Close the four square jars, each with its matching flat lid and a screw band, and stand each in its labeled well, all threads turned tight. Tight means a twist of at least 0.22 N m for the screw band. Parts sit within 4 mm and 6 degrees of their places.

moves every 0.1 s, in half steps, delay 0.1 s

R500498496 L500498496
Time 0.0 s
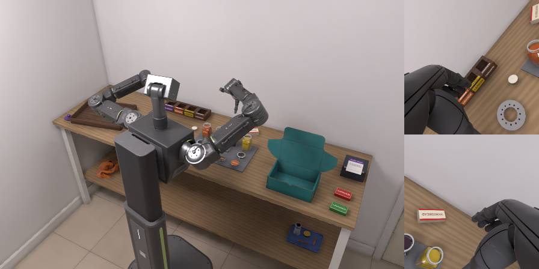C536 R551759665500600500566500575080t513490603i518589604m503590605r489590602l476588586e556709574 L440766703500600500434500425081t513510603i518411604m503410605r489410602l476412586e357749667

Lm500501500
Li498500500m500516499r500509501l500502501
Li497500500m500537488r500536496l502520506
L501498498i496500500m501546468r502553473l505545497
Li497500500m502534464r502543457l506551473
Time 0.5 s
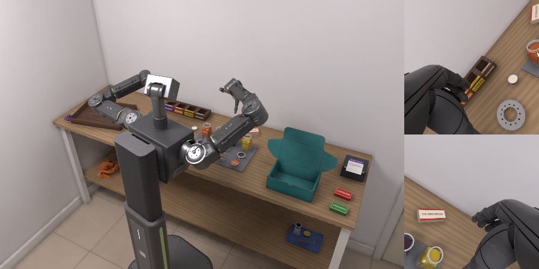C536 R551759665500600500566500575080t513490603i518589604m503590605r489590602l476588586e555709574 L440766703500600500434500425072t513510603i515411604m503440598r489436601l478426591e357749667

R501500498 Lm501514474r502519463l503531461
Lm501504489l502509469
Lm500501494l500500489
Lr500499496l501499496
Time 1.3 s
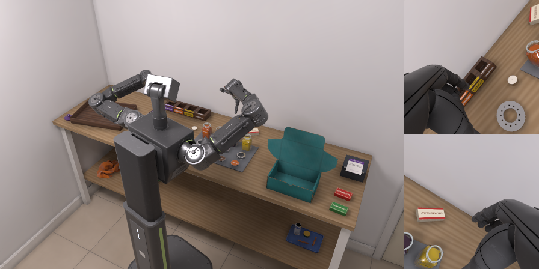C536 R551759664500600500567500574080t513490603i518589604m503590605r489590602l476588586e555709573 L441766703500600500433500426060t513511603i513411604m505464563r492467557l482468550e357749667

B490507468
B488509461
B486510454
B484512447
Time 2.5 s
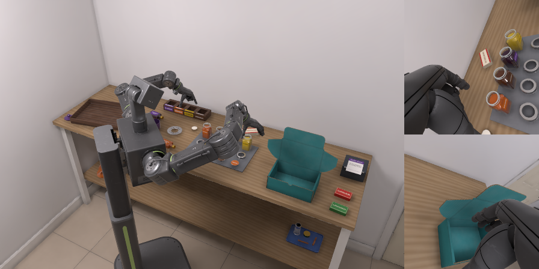C536 R557759600500600500595500532080t513490603i518589604m503590605r489590602l476588586e519709521 L480765687500600500405500468060t513511603i513411604m505464563r492466556l482467550e387749695

B474521412
B474521412
B474520413
B475520414
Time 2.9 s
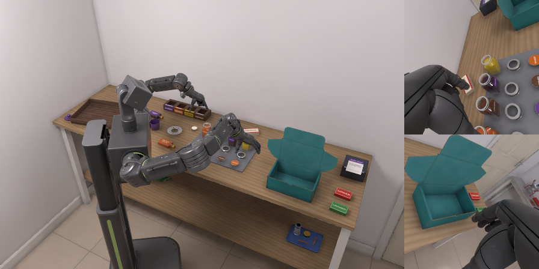C536 R548759569500600500600500508080t513490603i518589604m503590605r489590602l476588586e491709502 L495766673500600500400500492060t513511603i513411604m505464563r492466556l482467550e407749704

B476520416
B476519418
B477518422
B478517426
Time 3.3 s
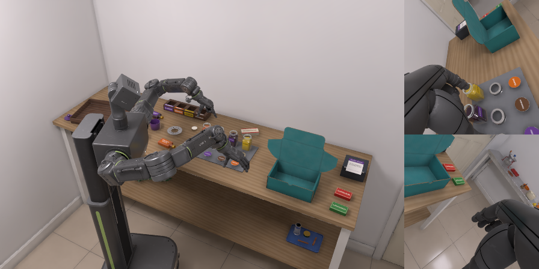C536 R532759542500600500599500484080t513490603i518589604m503590605r489590602l476588586e461709490 L505766656500600500401500517060t513511603i513411604m505464563r492466556l482467550e428749707

B480516431
B481515436
B482514442
B484512448
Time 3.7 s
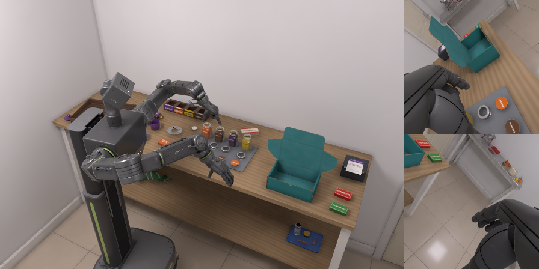C536 R514759524500600500594500465080t513490603i518589604m503590605r489590602l476588586e434709487 L511766640500600500406500535060t513511603i513411604m505464563r492466556l482467550e445749706

B487510455
B489508462
B491506470
B493505477
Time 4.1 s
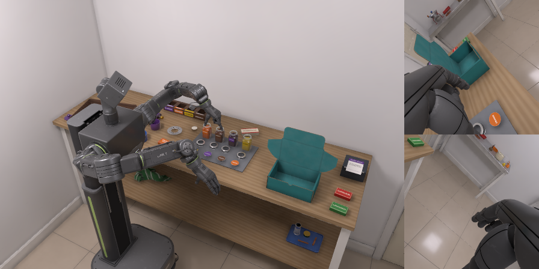C536 R502759514500600500588500453080t513490603i518589604m503590605r489590602l476588586e416709488 L513766630500600500412500547060t513511603i513411604m505464563r492466556l482467550e457749703

B496503485
hold
hold
hold
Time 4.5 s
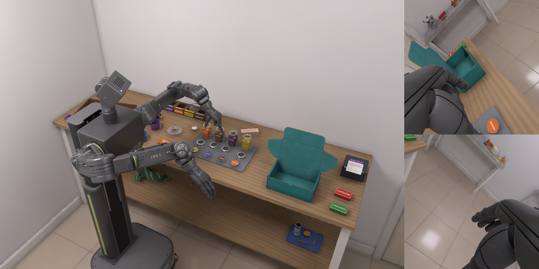C536 R498759511500600500587500450080t513490603i518589604m503590605r489590602l476588586e409709488 L513766627500600500413500550060t513511603i513411604m505464563r492466556l482467550e460749701

hold
hold
hold
L496498498500502500500
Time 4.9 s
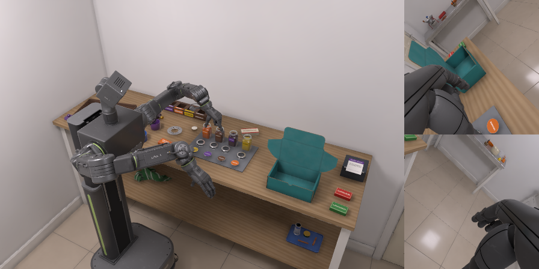C536 R498759511500600500587500450080t513490603i518589604m503590605r489590602l476588586e409709488 L513766627500600500413500550060t513511603i513411604m505464563r492466556l482467550e460749701

L495502491502504501500
L493504482502510501500
L488508471504518502500
L484512461506526502500
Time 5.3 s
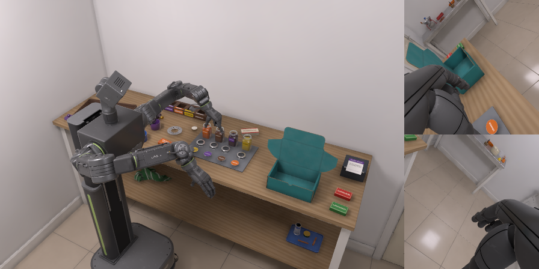C536 R498759511500600500587500450080t513490603i518589604m503590605r489590602l476588586e409709488 L513766626500600500414499552060t513511603i513411604m505464563r492466556l482467550e461749701

L479516452510532502500
L474518448512538503500
L471520446514544504500
L468524447516548503500e535468474
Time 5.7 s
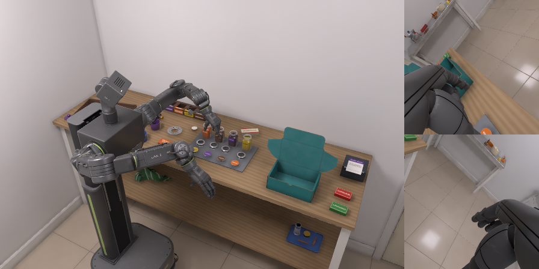C536 R498759511500600500587500450080t513490603i518589604m503590605r489590602l476588586e409709488 L510769619499600506425495566060t513511603i513411604m505464563r492466556l482467550e465746699

Re502498501 L466526453518550503500e530452476
L465528464523550503500e522436479
L467528480525548502500e513424479
L470528500529544504500e501414483
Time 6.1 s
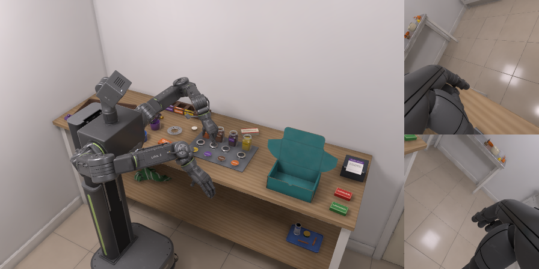C536 R498759511500600500587500450080t513490603i518589604m503590605r489590602l476588586e409708488 L505773612500599516445487583060t513511603i513411604m505464563r492466556l482467550e470741695

L475528522529538504500e484410491
L480526542527532503500e470408494
L487522562524524504500e454408500
L489518582523514503500e439412507
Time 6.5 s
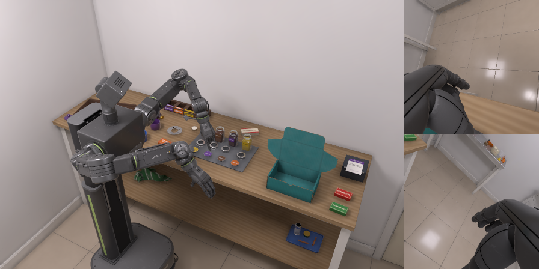C536 R498759511500600500587500450080t513490603i518589604m503590605r489590602l476588586e409709488 L502777615504595531464473589060t513511603i513412604m505464563r492466556l482467550e469728693

L493512599518506503500e423418513
L491508614514498504500e408428518
L489504623507490503500e395442523
L482504629499482502500
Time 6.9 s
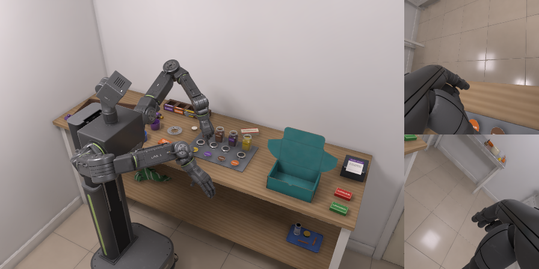C536 R498759511500600500587500450080t513490603i518589604m503590605r489590602l476588586e409709488 L501780630504592539468464588060t513511603i513412604m505464563r492466556l482467550e458715695

L474506628493478501500
L468510623485474500500
L461514614481472499500e376510530
L457520601476472496500e380526528
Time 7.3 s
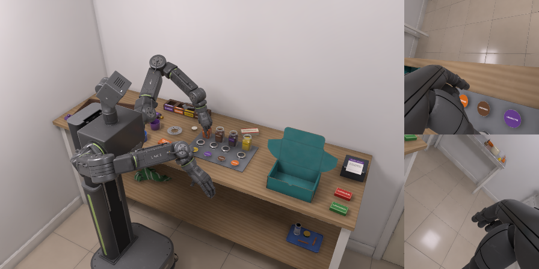C536 R498759511500600500587500450080t513490603i518589604m503590605r489590602l476588586e409709488 L498781650499594535459468585060t513511603i513412604m505464563r492466556l482467550e439709700

L455526587474472495500e385540525
L453530571469472496500e394546520
L455532555470474494500e402550515
L459534541470478494500e417550511
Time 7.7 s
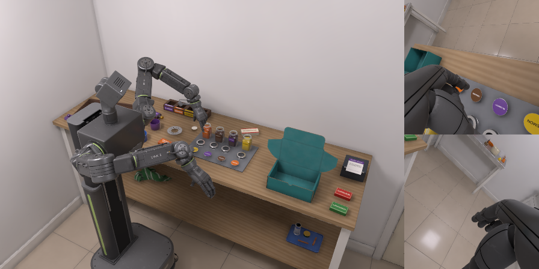C536 R498759511500600500587500450080t513490603i518589604m503590605r489590602l476588586e409709488 L492785663497598520445482582060t513511603i513412604m505464563r492466556l482467550e420714704

L463532530474480495500e430550507
L470530520478484495500
L475524513482486497500
L482518507486490496500
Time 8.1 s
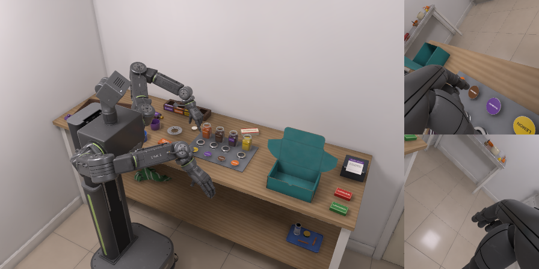C536 R498759511500600500587500450080t513490603i518589604m503590605r489590602l476588586e410709488 L487790667499600505437495577060t513511603i513412604m505464563r492466556l482467550e408722705

L488510503
hold
L496500498498500499500
hold
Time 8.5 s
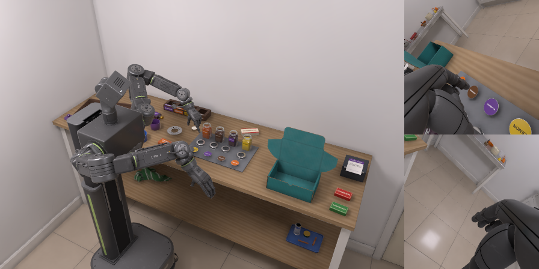C536 R498759511500600500587500450080t513490603i518589604m503590605r489590602l476588586e410709488 L485792668500600500434500575060t513511603i513412604m505464563r492466556l482467550e403725705

hold
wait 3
L494498500
hold
hold
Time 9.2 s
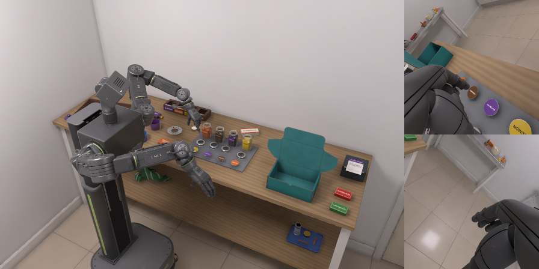C536 R498759511500600500587500450080t513490603i518589604m503590605r489590602l476588586e410709488 L485792668500600500434500575060t513511603i513412604m505464563r492466556l482467550e403726705

hold
L496498498
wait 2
L496518498t500496501i500504501
L496542498t500492501i500509499
L496576498t500489496i500512493
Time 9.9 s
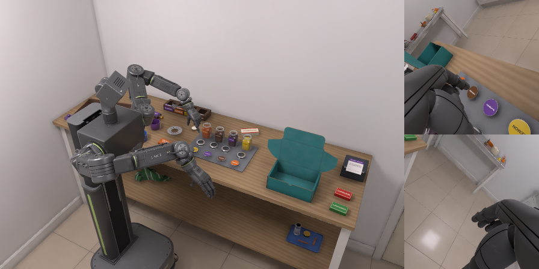C536 R498759511500600500587500450080t513490603i518589604m503590605r489590602l476588586e410709488 L485792668500600500434500575059t513510604i513413605m505464563r492466556l482467550e403726705

L496602498t500488490i500511489
L496624498t500488494i499505498m500500499
L494634500502500501500t500486499i500511499m500500498r500500498l500500499
L494620500t500500497i500501496m501500500r500500499l501500500
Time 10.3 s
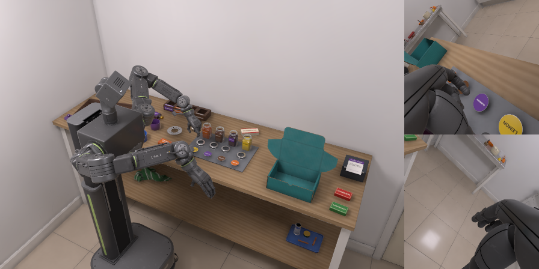C536 R498759511500600500587500450080t513490603i518589604m503590605r489590602l476588586e410709488 L485806667500600499434500575036t513494597i513427598m505464563r492466556l482467550e408729708

L494598500t500498498i501502499m501500500
L494560500t500489496i501509499m500500498r500499498l500499499
L496532500t500502498i500498499m499500500r500500501l500500501
L496510498t500497500i500504497m500500499r500500499l500500499
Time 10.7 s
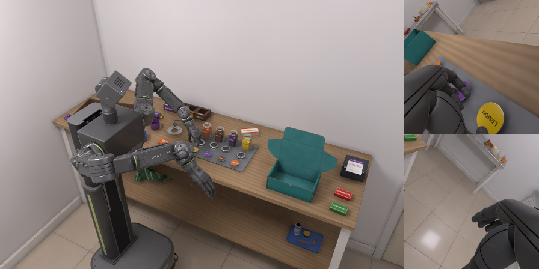C536 R498759511500600500587500450080t513490603i518589604m503590605r489590602l476588586e410709488 L484822667500600500434500575029t513489596i513432597m506464562r492466555l483467550e417734710

Lt501492499i501510495m500500498r500500498l500500498
Lt500505500i500495500m500500501r500500501l500500501
Lt500507497i499493497
Lt499511498i499488500r500500502l500500502
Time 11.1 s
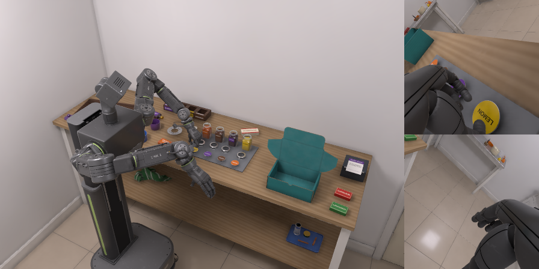C536 R498759511500600500587500450080t513490603i518589604m503590605r489590602l476588586e409709488 L484825667500600500434500575018t513482595i514440594m505464560r492466553l482467548e418734710

hold
L498508499i500497501
L498522499t500501500
L498536499
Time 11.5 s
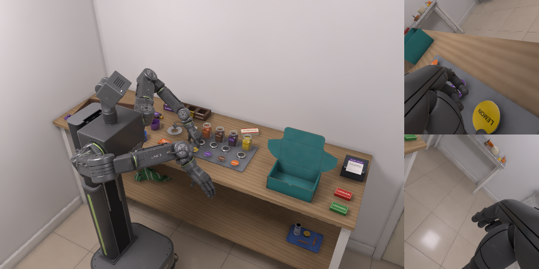C536 R498759511500600500587500450080t513490603i518589604m503590605r489590602l476588586e410709488 L484825667500600500434500575034t512493593i513428594m505464562r492466555l482467550e418734710

L497540501
L497534501
L497524501
L498514499t500494498i500505498
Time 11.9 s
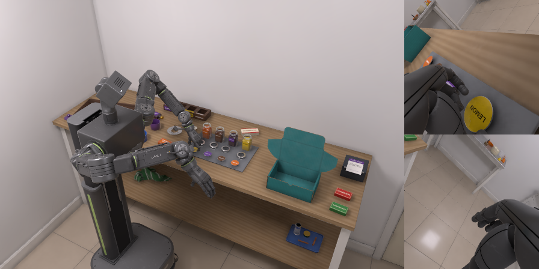C536 R498759511500600500587500450080t513490603i518589604m503590605r489590602l476588586e410709488 L484831667500600500434500575034t512493593i513428594m505464562r492466555l482467550e421737710

L498508499
L498504499t501495498
Li501503499
Lt501495500i501505500
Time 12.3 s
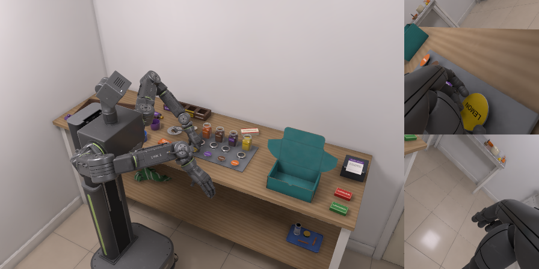C536 R498759511500600500587500450080t513490603i518589604m503590605r489590602l476588586e409709488 L484833667500600500434500575027t513488591i513433592m505464562r492466555l482467550e423738711

Lt500499500i500501500
Lt500496499i500503499m500500499r500500498l500500498
Li500504499m500500497l501500498
Lt500496499r500500497l501500498
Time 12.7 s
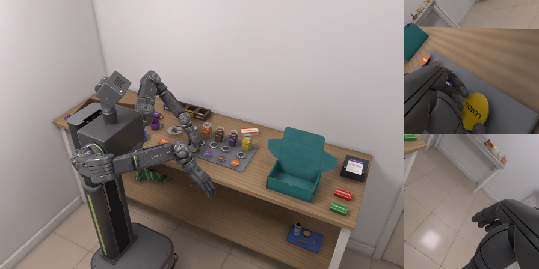C536 R498759511500600500587500450080t513490603i518589604m503590605r489590602l476588586e410709488 L484833667500600500434500575025t513487591i513434591m505464561r492466554l482467549e423738711

Lm500500497l501500498
Li501505499m500500497r500500498
L498488499500498500500r500500498l500500498
L503466499500496500500m500500497r500500498l500500498
L520436500500492500500
